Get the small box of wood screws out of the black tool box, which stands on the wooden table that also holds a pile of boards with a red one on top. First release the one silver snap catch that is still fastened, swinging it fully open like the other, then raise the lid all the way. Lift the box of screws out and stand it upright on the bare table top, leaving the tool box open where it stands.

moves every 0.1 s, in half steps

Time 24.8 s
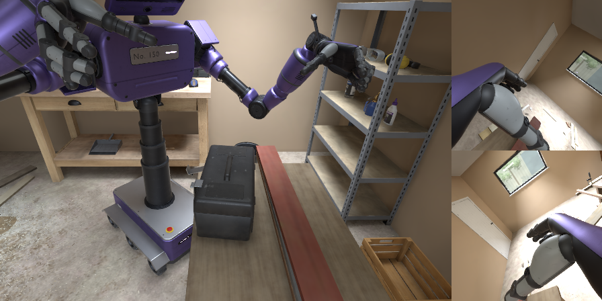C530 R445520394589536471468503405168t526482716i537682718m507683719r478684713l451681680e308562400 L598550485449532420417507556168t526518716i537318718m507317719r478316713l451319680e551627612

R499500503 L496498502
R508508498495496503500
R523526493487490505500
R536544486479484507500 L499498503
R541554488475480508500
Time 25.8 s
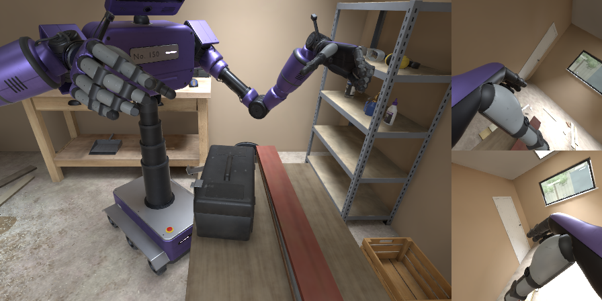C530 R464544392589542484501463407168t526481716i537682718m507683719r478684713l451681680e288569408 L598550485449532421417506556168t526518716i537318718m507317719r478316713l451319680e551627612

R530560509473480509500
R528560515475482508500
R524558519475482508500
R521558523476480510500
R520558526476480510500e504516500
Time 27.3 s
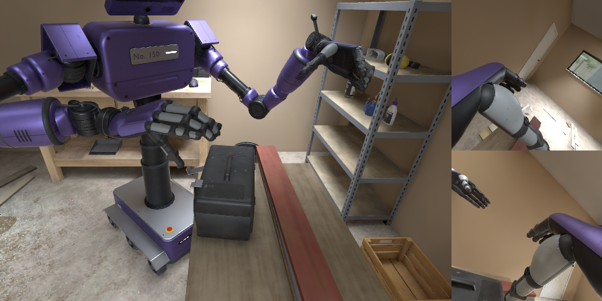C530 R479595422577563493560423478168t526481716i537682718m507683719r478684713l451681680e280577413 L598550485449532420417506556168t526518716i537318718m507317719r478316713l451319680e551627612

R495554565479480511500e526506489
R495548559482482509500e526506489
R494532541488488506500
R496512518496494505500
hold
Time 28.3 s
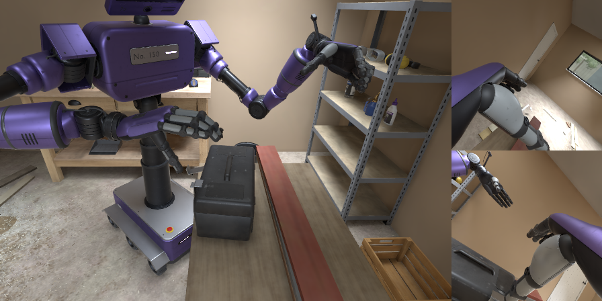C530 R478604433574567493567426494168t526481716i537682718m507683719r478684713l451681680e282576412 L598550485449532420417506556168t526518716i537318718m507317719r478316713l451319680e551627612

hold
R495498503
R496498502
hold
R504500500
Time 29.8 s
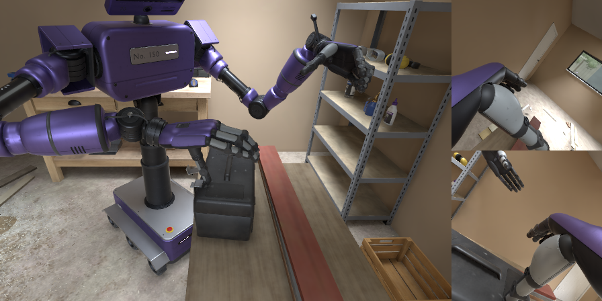C530 R506617431562578495578438493168t526482716i537682718m507683719r478684713l451681680e316578401 L598550485449532420417507556168t526518716i537318718m507317719r478316713l451319680e551627612

R502518499
R500512500
Rt500497499
Rt501496499
R497508499t501495498
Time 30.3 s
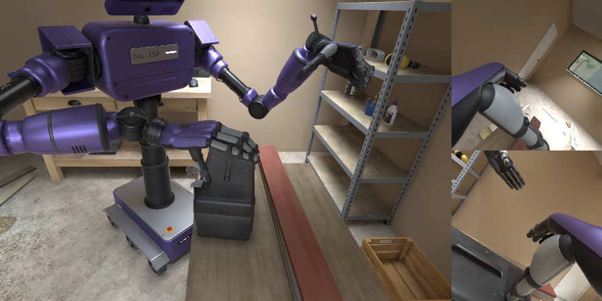C530 R506618431560580495579439493168t526485717i537682718m507683719r478684713l451681680e317577400 L598550485449532420417507556168t526518716i537318718m507317719r478316713l451319680e551627612

R488506499t501494498
R476504501t501492498
R468504503t500490497
R465504502t500489497
R462508504t500489496
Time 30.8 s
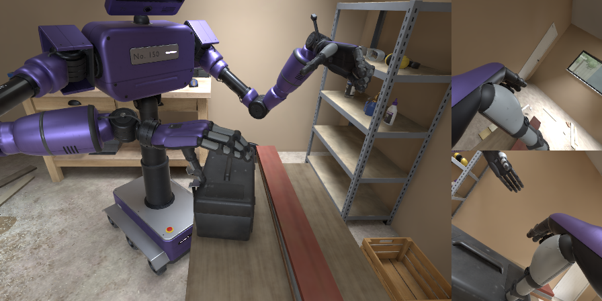C530 R499618432563578494578437493168t527486718i537682718m507683719r478684713l451681680e310579402 L598550485449532421417506556168t526518716i537318718m507317719r478316713l451319680e551627612

R457510504t500488496
R451512505t500486496
R448512504501500497500t500495499
R445516506500500496500t500505502
R443524507499500494500t500507502e451514519
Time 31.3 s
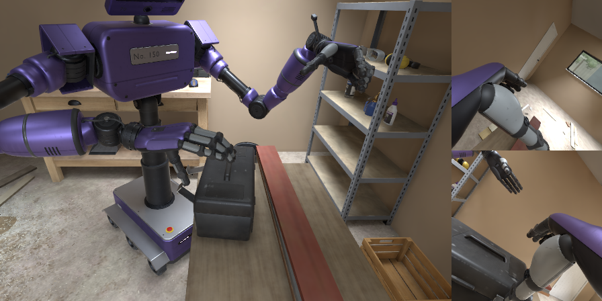C530 R486621433565576494575435493168t527478715i537682718m507683719r478684713l451681680e295580407 L598550485448532421418506556168t526518716i537318718m507317719r478316713l451319680e551627612

R445530506500500491500e455516521
R448534504499500489500e459514521
R454538503500500491500e471514517
R462538504501500493500e481518515
R468540503501498493500e489516510
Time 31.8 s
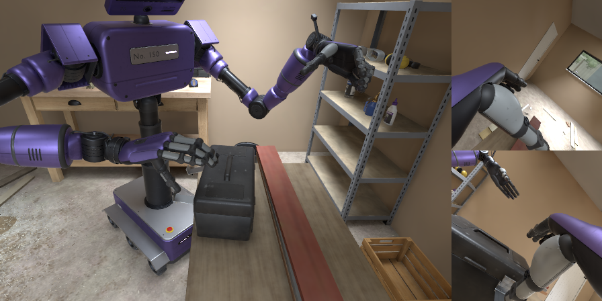C530 R474628434574567493567426494168t527481716i537682718m507683719r478684713l451681680e280583414 L598550485448532421418506556168t526518716i537318718m507317719r478316713l451319680e551627612

R474538502500498496500
R480538501501500497500
R488530499
R492522497
hold
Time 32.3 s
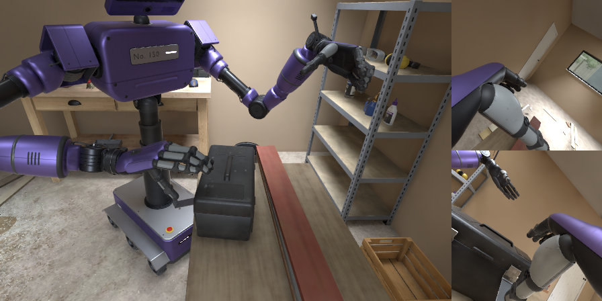C530 R471636434576565493564424494168t527483716i537682718m507683719r478684713l451681680e277587418 L598550485449532421417506556168t526518716i537318718m507317719r478316713l451319680e551627612

R496502500
hold
hold
hold
Rt499497499
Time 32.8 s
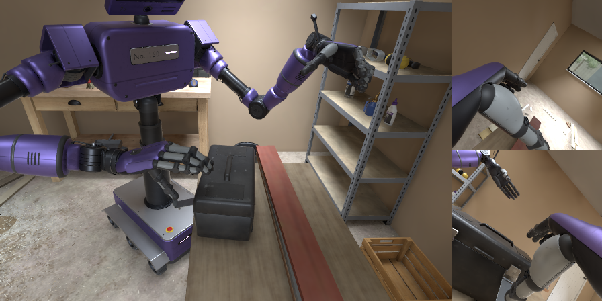C530 R471636434575565493565424494168t527483716i537682718m507683719r478684713l451681680e277587417 L598550485449532420417506556168t526518716i537318718m507317719r478316713l451319680e551627612

Rt499496499
Rt499496498
hold
hold
Rt500498499
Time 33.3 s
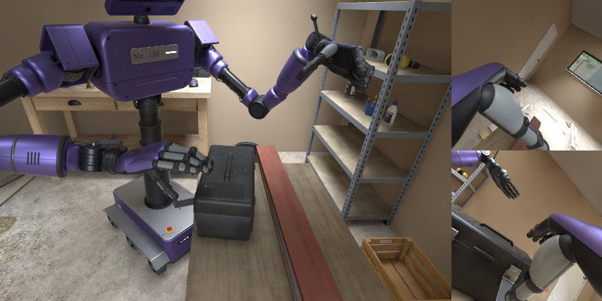C530 R471636434575565493565424494168t526483715i537682718m507683719r478684713l451681680e277587417 L598550485449532420417506556168t526518716i537318718m507317719r478316713l451319680e551627612

Rt500501500
Rt501504501
hold
Rt500499501
Rt499496500
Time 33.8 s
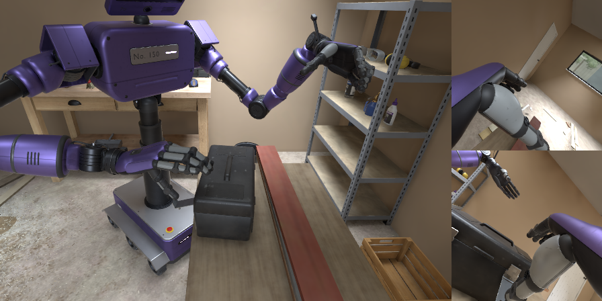C530 R471636434575566493565424494168t527484716i537682718m507683719r478684713l451681680e277587417 L598550485449532420417506556168t526518716i537318718m507317719r478316713l451319680e551627612

Rt499496500
hold
Rt499497499
Rt500496499
R497490504
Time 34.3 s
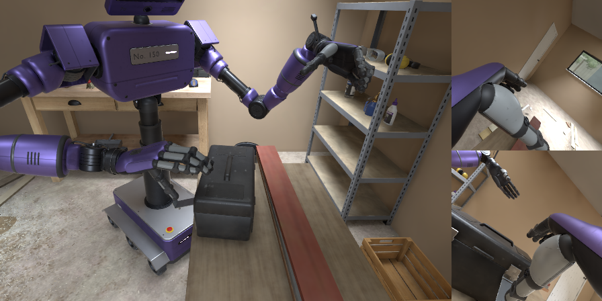C530 R471636434575565493565424494168t526483717i537682718m507683719r478684713l451681680e277587417 L598550485449532420417506556168t526518716i537318718m507317719r478316713l451319680e551627612

R497470513499500498500t500495498
R497460524500500496500t500511502i500494501m500493500r500493500l500495503
R498474535499500494500t500518502i500488501m500488500r500488500l500491505
R502494539498500492500t500518502i500486501m500488500r500488500
R505508540498500492500t500512500i500489500m500488500r500488500l501492504
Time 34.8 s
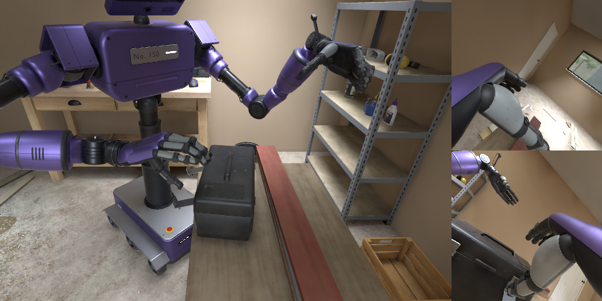C530 R472630442578562493561421494144t527499718i537668720m507671719r478671713l451672685e277588417 L598550485449532421417506556168t526518716i537318718m507317719r478316713l451319680e551627612

R507512539499498494500t500510500i500489500m500488500r500488500l501491504e530546501
R507512539501498493500t500511500i500490500m500488500r500488500l501491504e530546501
R506514537501500493500t500510500i500489500m500488500r500488500l500490504e527548504
R505518536499498494500t500503500i500490500m500489500r500495500l500490503e528548506
R508520532499498494500t500502500i500496500m500495500r500495500l500496501
